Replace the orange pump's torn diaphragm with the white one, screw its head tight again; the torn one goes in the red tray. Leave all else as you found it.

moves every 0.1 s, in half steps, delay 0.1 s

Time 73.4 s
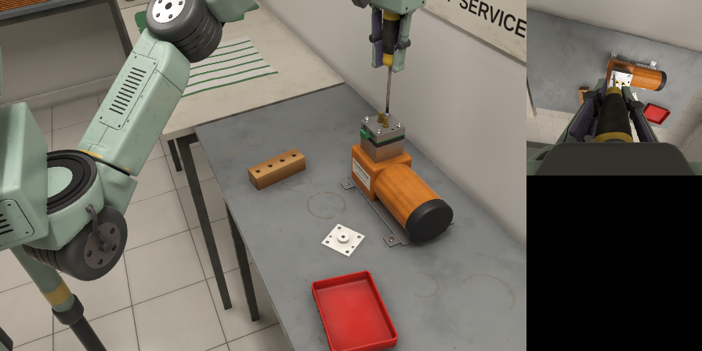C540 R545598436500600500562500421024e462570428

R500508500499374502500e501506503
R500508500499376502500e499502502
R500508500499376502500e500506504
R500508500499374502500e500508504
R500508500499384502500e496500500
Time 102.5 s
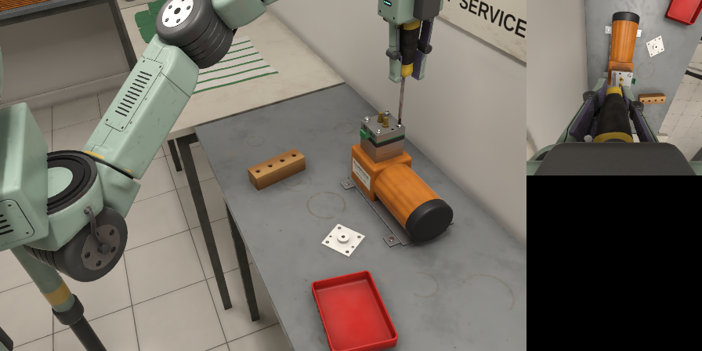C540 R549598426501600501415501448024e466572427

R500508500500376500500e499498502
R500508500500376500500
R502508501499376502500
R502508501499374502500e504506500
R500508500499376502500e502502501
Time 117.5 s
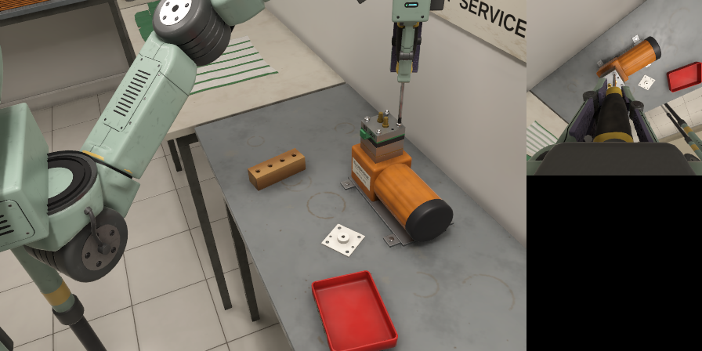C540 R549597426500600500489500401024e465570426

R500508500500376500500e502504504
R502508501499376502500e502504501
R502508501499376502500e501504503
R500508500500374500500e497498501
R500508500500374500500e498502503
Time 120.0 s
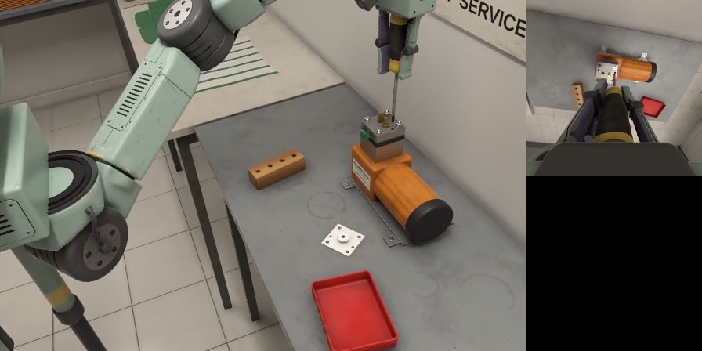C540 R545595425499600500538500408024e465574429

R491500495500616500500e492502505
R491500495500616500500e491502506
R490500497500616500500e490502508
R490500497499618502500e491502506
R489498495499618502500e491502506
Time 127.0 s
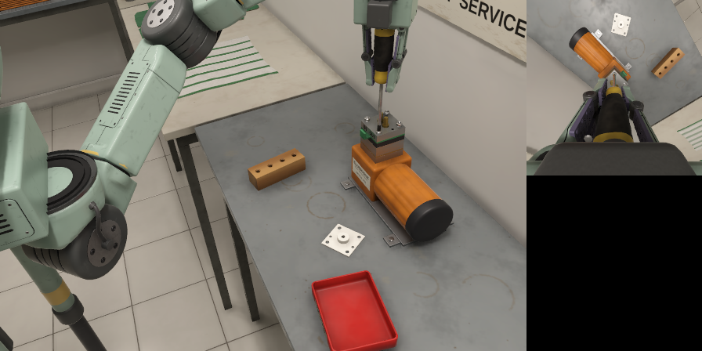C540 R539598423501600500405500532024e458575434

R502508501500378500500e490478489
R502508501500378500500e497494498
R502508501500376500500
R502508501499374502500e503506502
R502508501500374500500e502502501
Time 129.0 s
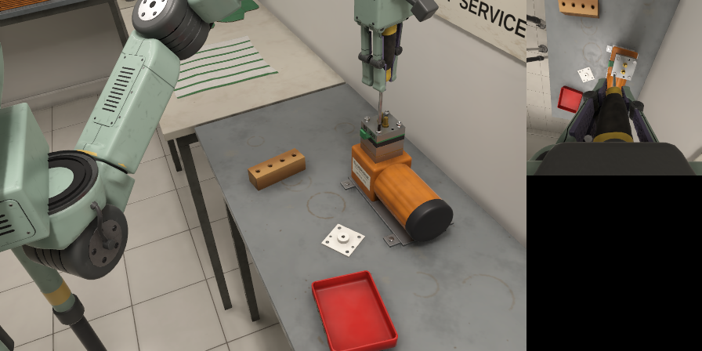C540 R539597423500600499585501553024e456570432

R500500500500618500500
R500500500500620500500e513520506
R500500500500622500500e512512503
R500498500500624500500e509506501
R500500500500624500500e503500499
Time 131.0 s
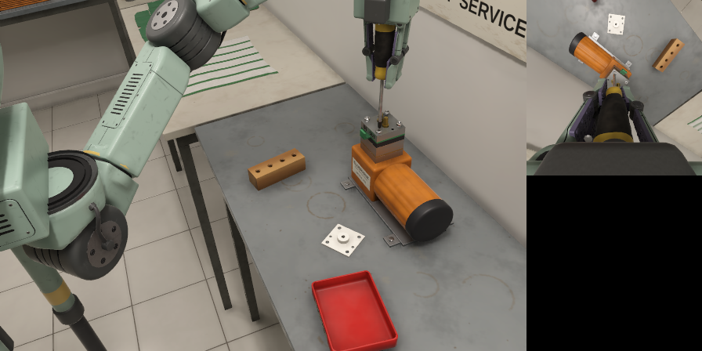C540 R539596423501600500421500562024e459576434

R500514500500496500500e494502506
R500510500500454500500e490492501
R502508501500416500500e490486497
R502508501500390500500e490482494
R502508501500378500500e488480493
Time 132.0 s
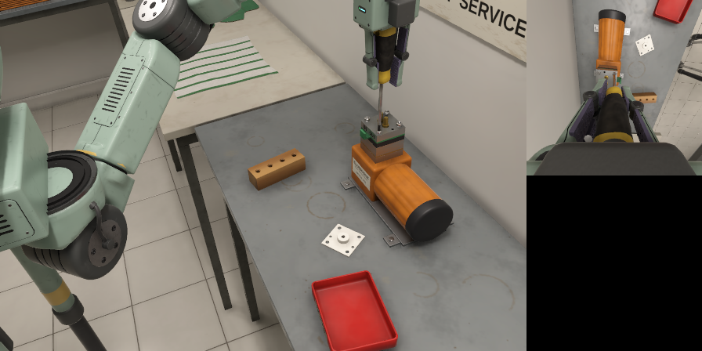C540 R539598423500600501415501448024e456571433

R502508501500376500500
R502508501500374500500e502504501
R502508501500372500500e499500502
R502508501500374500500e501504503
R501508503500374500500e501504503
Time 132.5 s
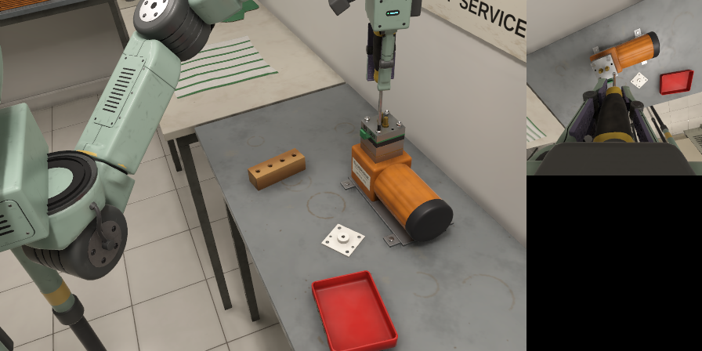C540 R539598423500600501510501401024e456571432

R501508503500374500500e497502501
R500508500500376500500e498502503
R500508500500374500500e498502503
R500508500500374500500e500506504
R500508500497378501500e498504503
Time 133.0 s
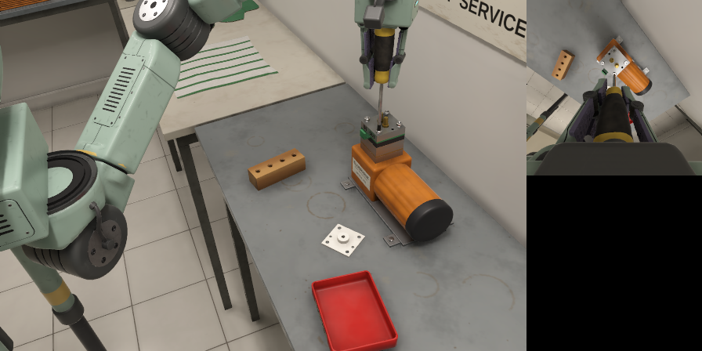C540 R539598423500600500595500467024e456571432

R500508500497378501500e500506504
R500508500499382502500
R500508500499424502500
R500508500500468500500
hold
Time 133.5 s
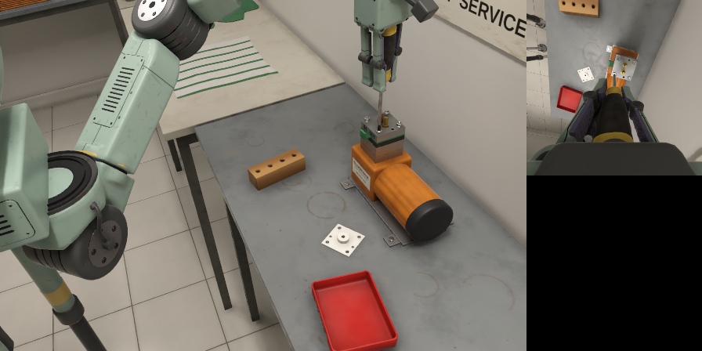C540 R539598423500600500581500559024e456570432

hold
R502498501499512502500
R502488501499532502500
R500486500500568500500e511508502
R500492500500600500500e511514505
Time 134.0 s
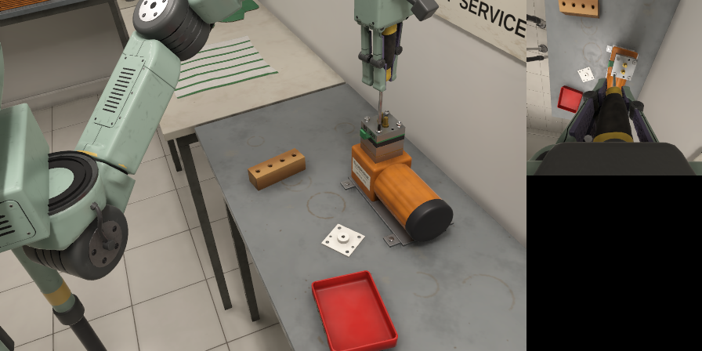C540 R539597423500600499585501552024e456571432

R500498500500616500500e512520507
R501502498500620500500
R501500498500622500500e511516505
R500500500500622500500e504504500
R500498500500622500500e501498498
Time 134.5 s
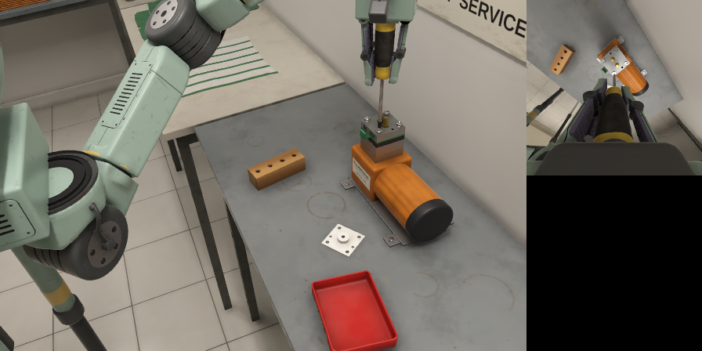C540 R539596423500600499589500454024e459576434

R500500500500620500500e501498498
R500500500500622500500e500500500
R500500500500622500500e500500500
R500500500500622500500e500500500
R500500500500622500500e500500500
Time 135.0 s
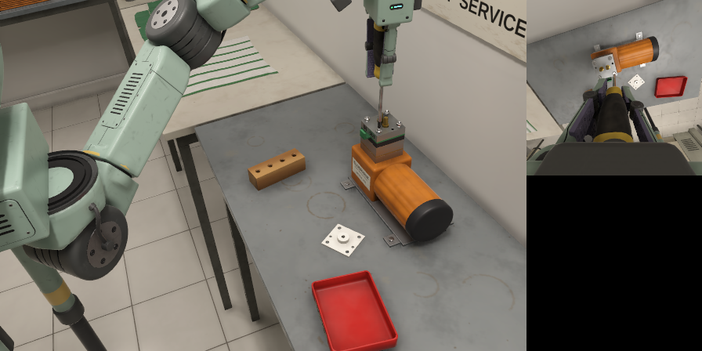C540 R539596423500600500498500400024e459575434

R500500500500620500500e500502500
R500498500500624500500e499502502
R501498498500624500500e499502502
R499500497500624500500e499500502
R498502499500622500500e497502501
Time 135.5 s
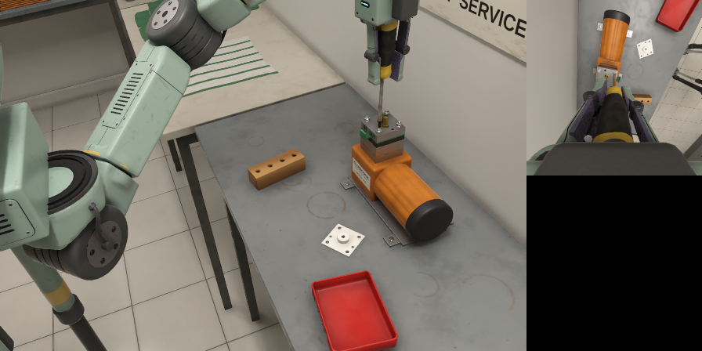C540 R539596423500600500409500459024e460576434

R499500502500624500500e499502502
R500498500500620500500e499502502
R500500500500618500500e499502502
R500512500500586500500
R500518500500548500500
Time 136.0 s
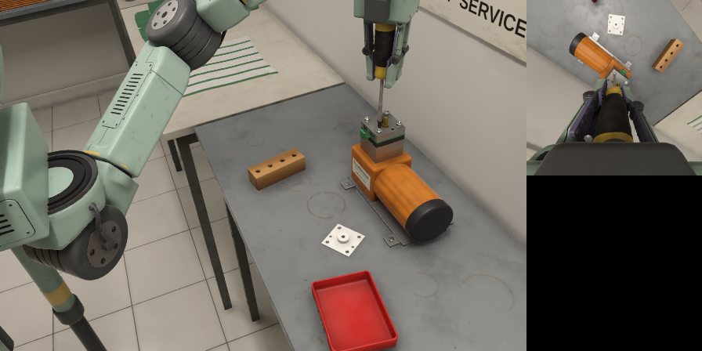C540 R539596422501600500422500562024e459576434

R500514500500496500500e494502506
R500508500498454499500e490490501
R502508501497414501500e490486497
R503508499499390502500e491482492
R503508499499378502500e492478490
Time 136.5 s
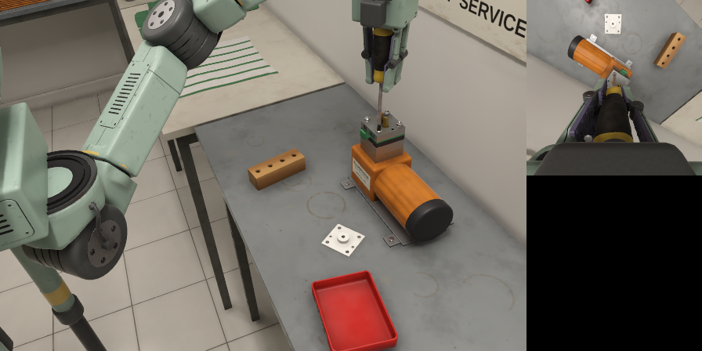C540 R539598423501600500415501553024e458576435

R501508498500374500500e489478491
R502508501500376500500e491482492
R502508501500376500500e498496499
R502508501500376500500e498498499
R502508501500376500500e502504501
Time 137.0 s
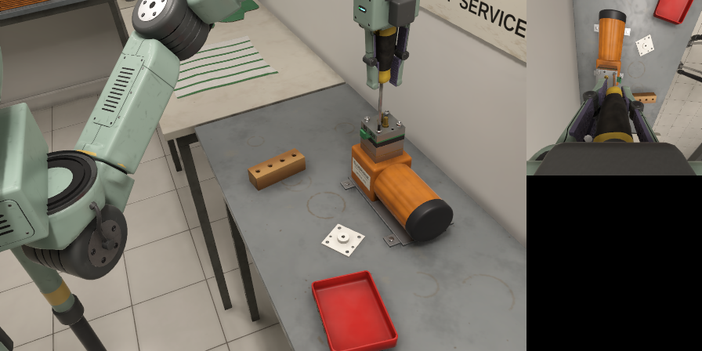C540 R539598423500600501415501447024e456571432

R502508501498374499500
R502508501500376500500e502506504
R502508501500374500500
R502508501499376502500e499504502
R501508503498374499500e498502503
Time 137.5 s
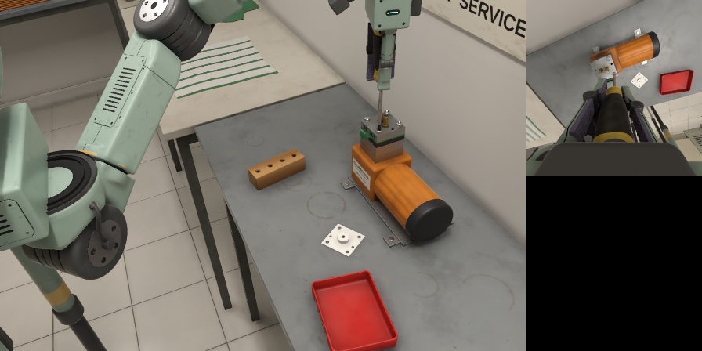C540 R539598423500600501510501400024e456571432

R502508501500374500500e500506504
R502508501500376500500e501504503
R502508501500374500500e497500501
R500508500500374500500e496502502
R500508500500376500500e496502502
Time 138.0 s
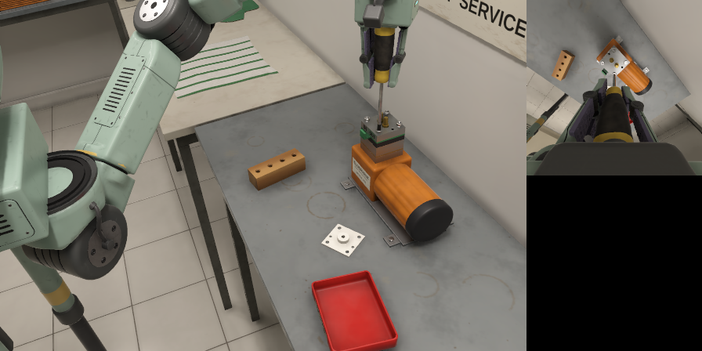C540 R539598423500600500594500466024e456571432

R500508500500374500500e500504504
R502506501497386501500e497498501
R502496501499436502500
R500488500500498500500
R500486500500560500500
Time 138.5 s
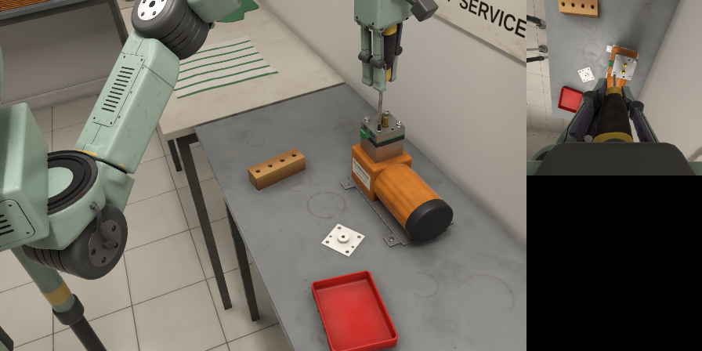C540 R539597423500600499583501556024e456570432

R499492502500600500500e512518507
R500500500500620500500e514522508
R501502498500624500500
R501500498500620500500e511516505
R500500500500624500500e504504500
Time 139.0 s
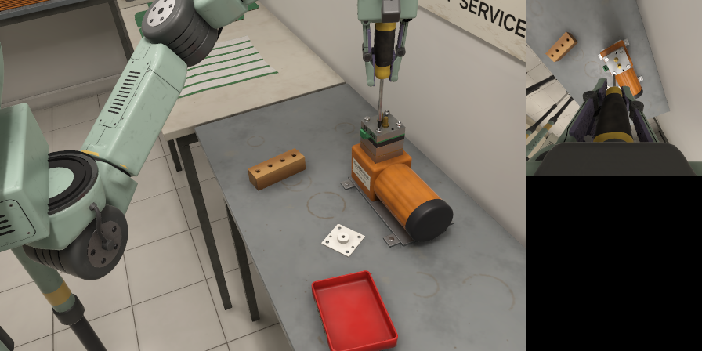C540 R539596423500600500597500476024e459575433

R500498500500624500500e501498498
R500500500500622500500e501498498
R500500500500624500500e500498500
R500500500500622500500e500500500
R500498500500624500500e500500500
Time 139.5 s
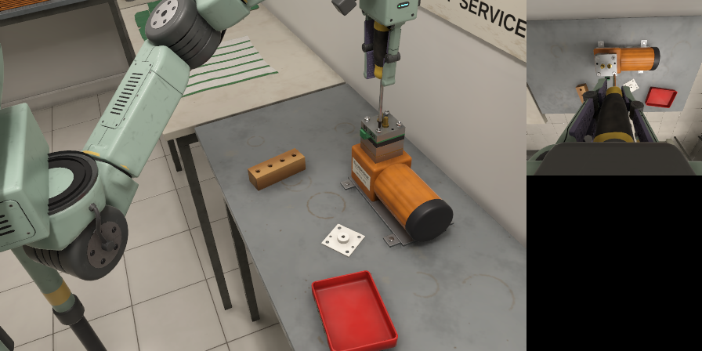C540 R539596423500600500521500402024e459575433

R500500500500624500500e500502500
R500500500500624500500e499502502
R500500500500622500500e499502502
R498498499500622500500e499500502
R498500499500622500500e499502502
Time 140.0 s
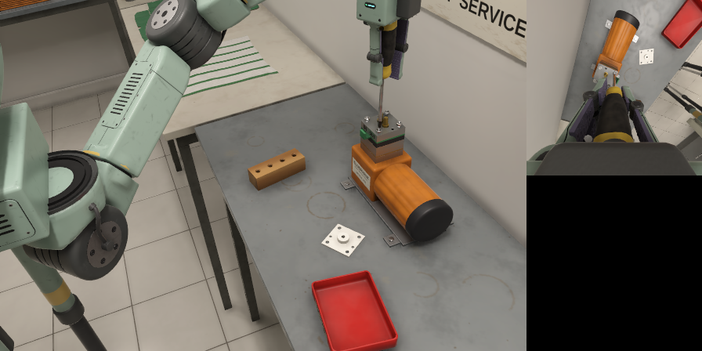C540 R539596423500600500421500439024e459576434

R500500500500620500500e499502502
R500500500500622500500e499502502
R500500500500622500500e499500502
R500500500500614500500e500500500
R500500500500572500500
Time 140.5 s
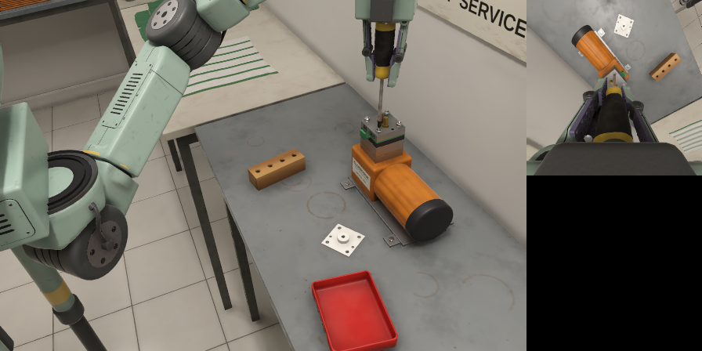C540 R539596423500600500411500545024e459576434

R500500500500528500500
hold
hold
R500510500500512500500
R500518500500518500500
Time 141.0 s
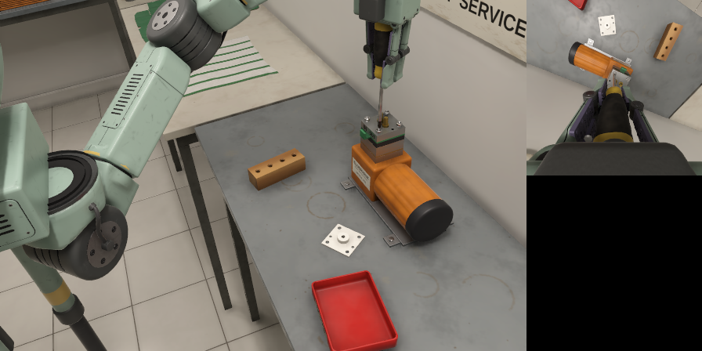C540 R539596423501600500430500571024e459576434

R500514500500492500500e492502505
R500508500500454500500e491492499
R502508501499418502500e489486495
R503508499499390502500e490482494
R503508499500376500500e488480493
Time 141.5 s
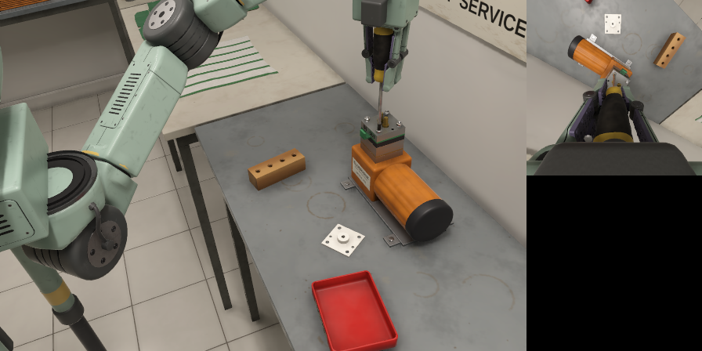C540 R539597423501600500415501553024e458575434

R501508498500374500500e487478490
R500508500500376500500e489480491
R502508501500378500500e498496499
R502508501499374502500
R502508501499374502500e505508503
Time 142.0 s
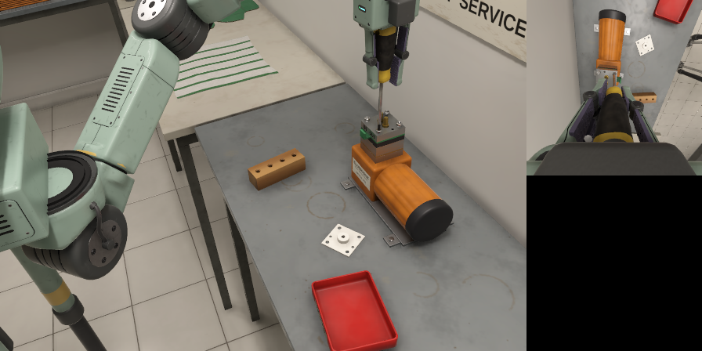C540 R539597423500600501415501447024e456571432

R502508501500376500500
R502508501500376500500e501504503
R502508501500378500500
R502508501500378500500e499502502
R500508500500378500500e499502502
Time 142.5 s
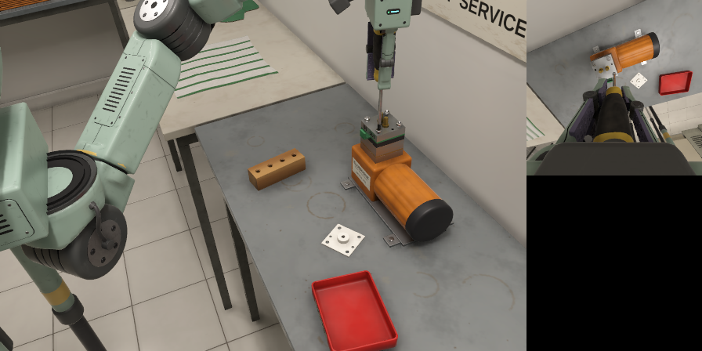C540 R539597423500600500511500401024e456570432

R500508500500376500500e500506504
R502508501500374500500e498504503
R501508503497376501500e496500502
R499508502498376499500e497504505
R500508500500374500500e495504504
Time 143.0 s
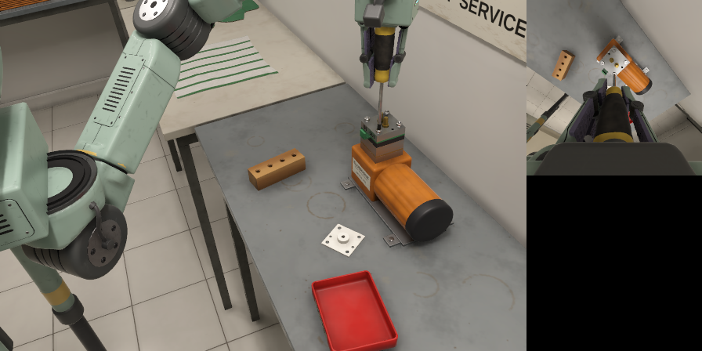C540 R539597423500600500594500466024e456570432

R500508500499376502500e501504503
R500506500499388502500
R500496500
R500488500500500500500
R500486500500562500500
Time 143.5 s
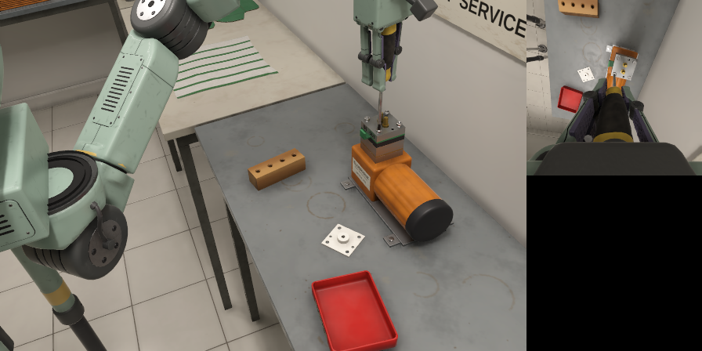C540 R539597423500600499582500557024e455570432

R500492500500600500500e514516504
R500500500500616500500e515518507
R501500498500622500500
R501500498500624500500e513516506
R502500501500622500500e507504500
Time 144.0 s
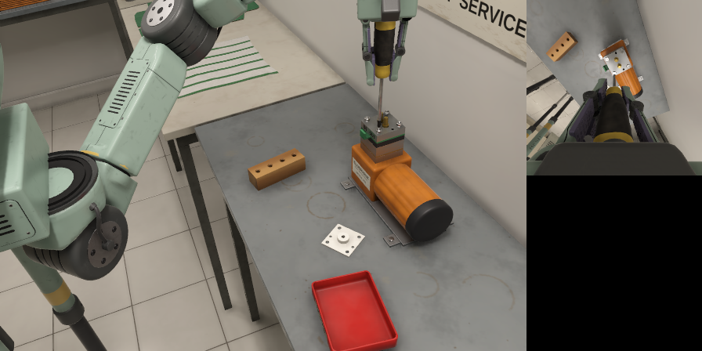C540 R539595423500600499597500475024e459574433

R500500500500624500500e501498498
R500500500500620500500e501500498
R500500500500622500500e500500500
R500500500500622500500e500500500
R500498500500624500500e500500500
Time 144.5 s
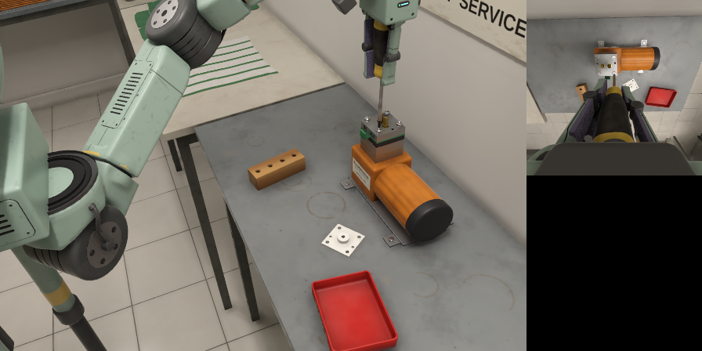C540 R539596423499600500521500402024e460575433

R500498500500620500500e500500500
R501500498500620500500e500502500
R499500497500622500500e497502501
R498500499500622500500e496502502
R500498500500624500500e496502502
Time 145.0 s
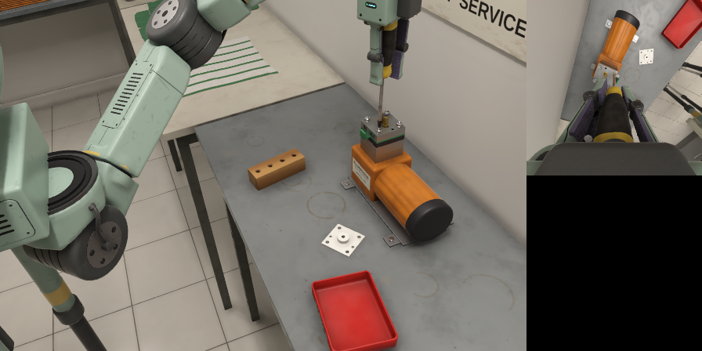C540 R539596423499600500421500438024e460575433

R500500500498624499500e498502503
R500500500498622499500e498502503
R499500502500624500500e499502502
R500502500500614500500e499502502
R500510500500584500500
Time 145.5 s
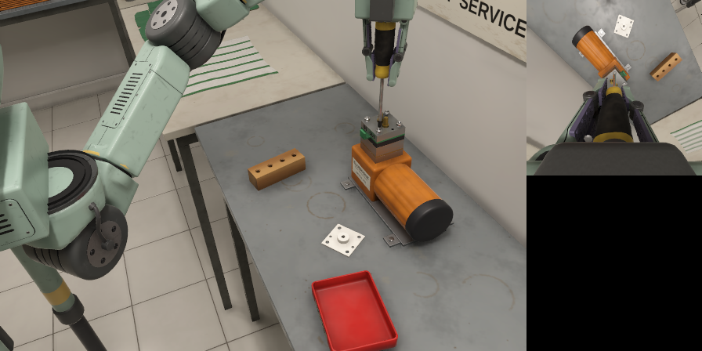C540 R539595423501600500411500546024e459576434

R500518500500546500500
R500514500500496500500e495504504
R501508498500454500500e491492499
R501508498500416500500e490486497
R501508498500390500500e490482494
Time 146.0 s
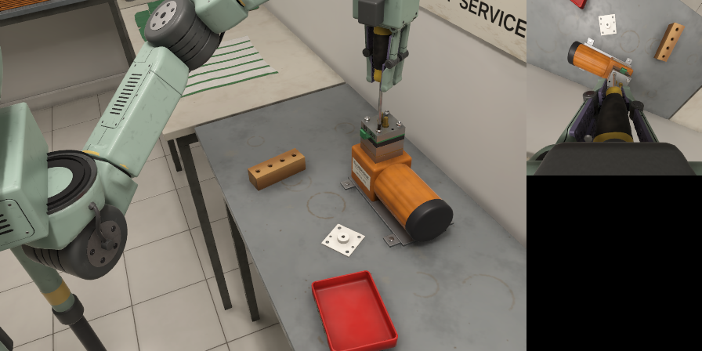C540 R539597423501600500425500566024e458576435

R502508501497378501500e489480491
R502508501497376501500e489478491
R502508501499374502500e492480490
R503508499500376500500e499496497
R503508499500376500500e502502501
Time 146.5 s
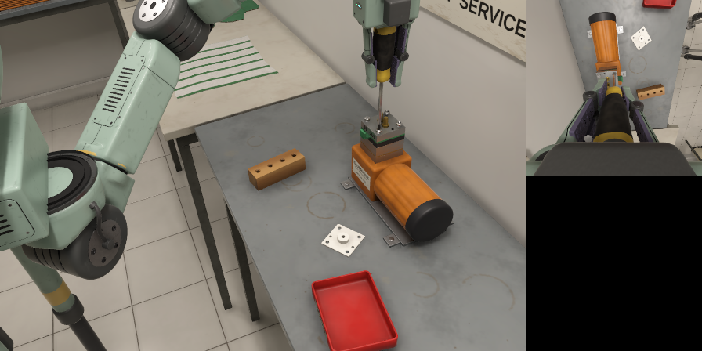C540 R539597423500600501406501467024e456570432

R502508501500376500500e505506503
R502508501500376500500
R502508501500374500500e501504503
R502508501500372500500
R502508501500376500500e499502502
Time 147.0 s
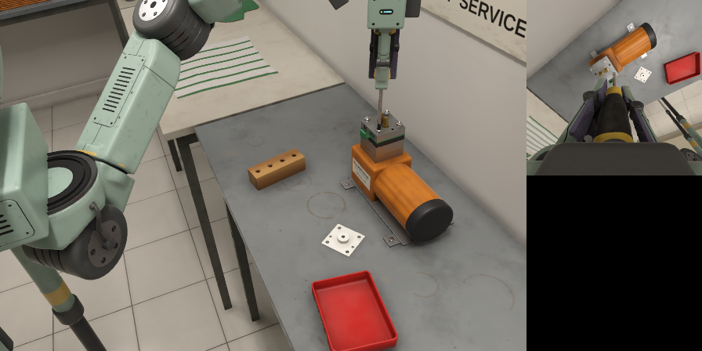C540 R539597423500600501489501401024e456571432

R501508503498376499500e498504503
R501508503498374499500e500506504
R502508501500376500500e499504502
R500508500499376502500e501504503
R500508500499374502500e498504503
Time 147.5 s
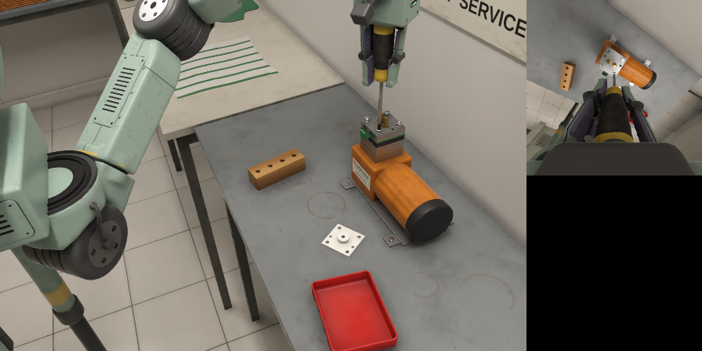C540 R539597423500600500584500446024e456571432

R500506500500374500500e496500502
R500506500500374500500e498502503
R500506500500384500500
R502506501500424500500
R502506501500470500500
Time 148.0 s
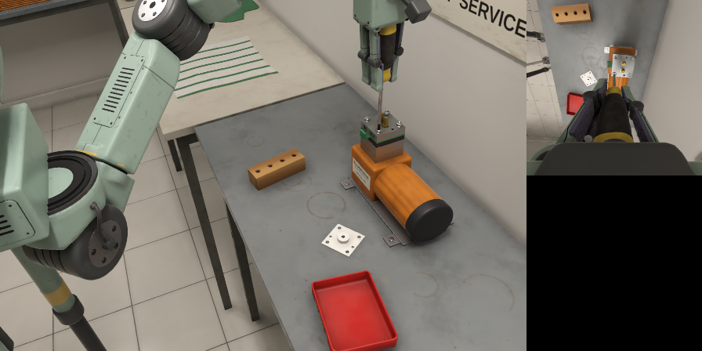C540 R539597423500600500586500551024e456570432

hold
hold
R500494500
R499482502
R486474508500506500500
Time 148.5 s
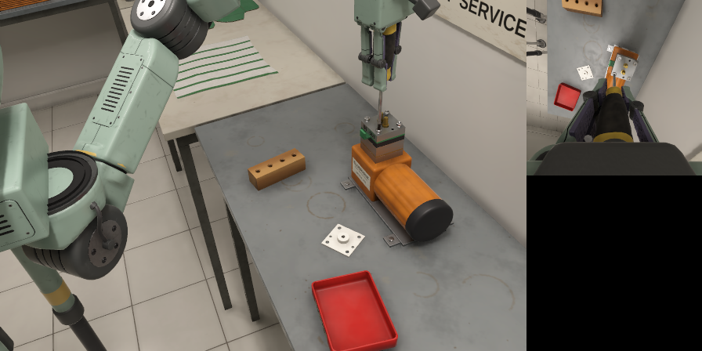C540 R539597423500600499579500561024e455570432

R467476515500518500500
R443494528499532497500e442500530
R424516540499544497500e418514546
R411536546499550497500e406532555
R408550547499550497500e403546556
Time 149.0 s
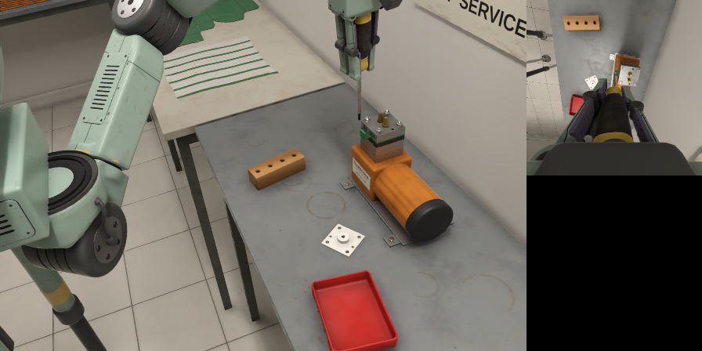C540 R528594428502600500590498543024e445570437

R411558546500548500500e407554549
R415562544500544500500e412558540
R417570543500540500500e414562534
R421572541500534500500e408548521
R435568533500526500500e416528507
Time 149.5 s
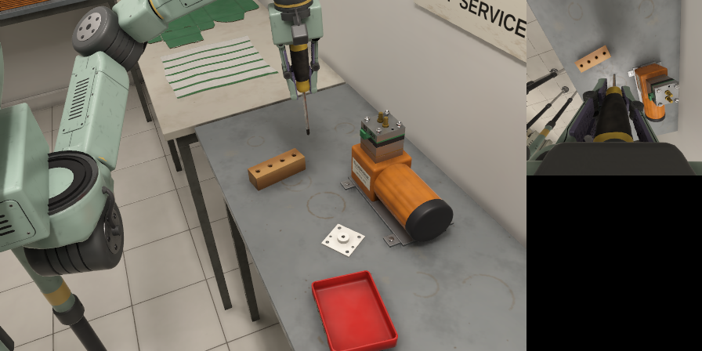C540 R504610440504600499600496501024e419584449

R446564528500518500500e430528504
R464548518500510500500e456528503
R477534512e473522502
R490516505
hold
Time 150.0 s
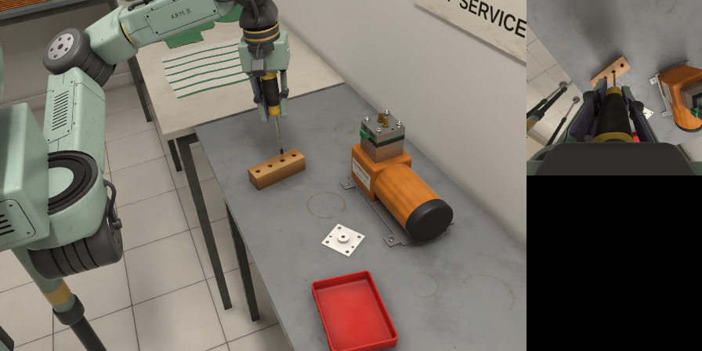C540 R492625447505600499599495486024e403592451

hold
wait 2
R500502500
R502506501
R502510501
R503512499500502500500
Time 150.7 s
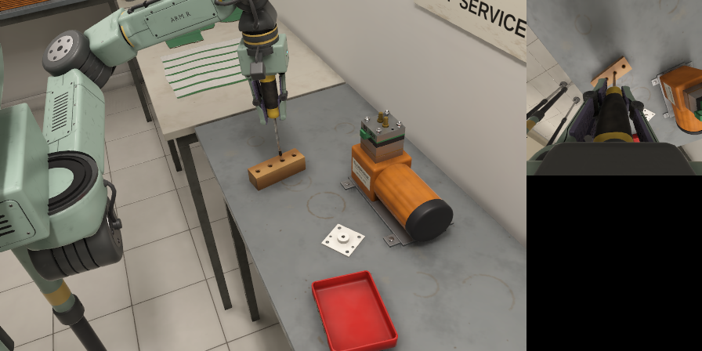C540 R492626447505600499599495487024e403592451

R501512498
R500510500
R500510500
R500512500
R500512500
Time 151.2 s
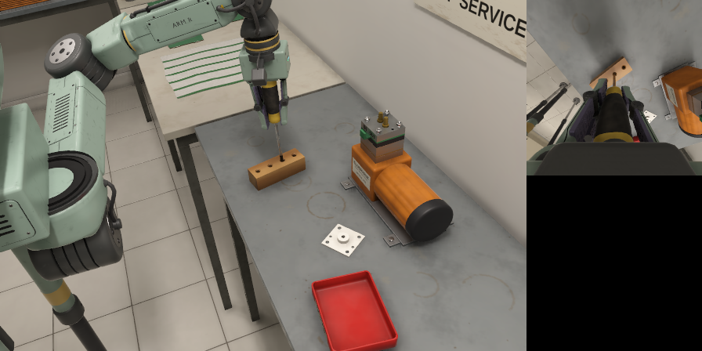C540 R492629447505600499599495486024e403594451

R500510500
R500510500
R500512500
R500512500
R502510501
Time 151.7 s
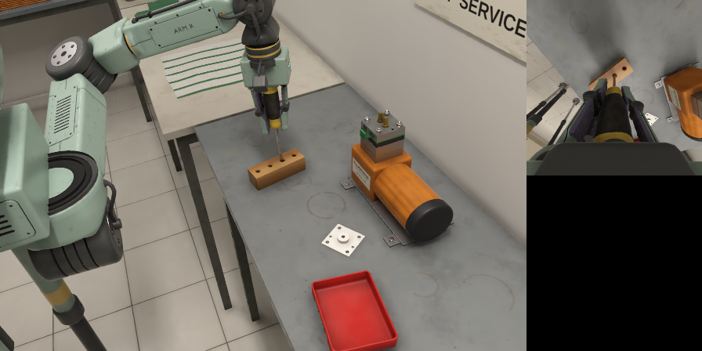C540 R492632447505600499599495486024e402596452

R502510501
R501510498
R501512498
R500512500
R500510500e496500500
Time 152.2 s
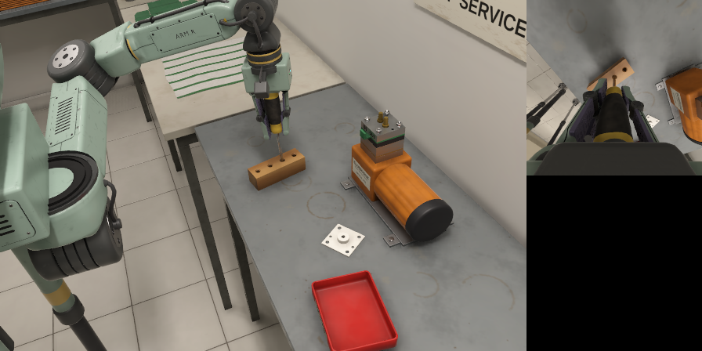C540 R492635447505600499599495486024e402598452

R500500500
hold
hold
hold
hold
hold
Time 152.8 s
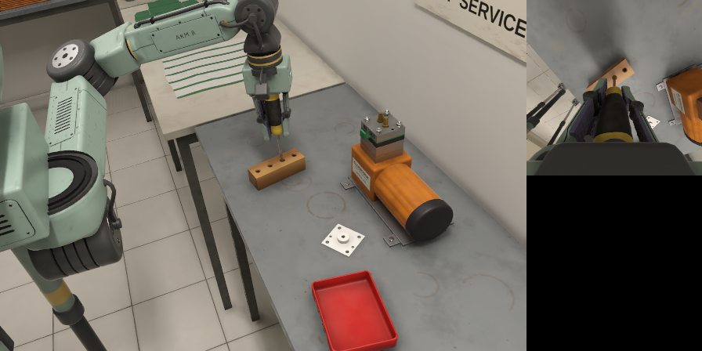C540 R492636447505600499599495486024e402597452

R500500500500500500510
R500500500500500500504
R500500500500500500508
hold
hold
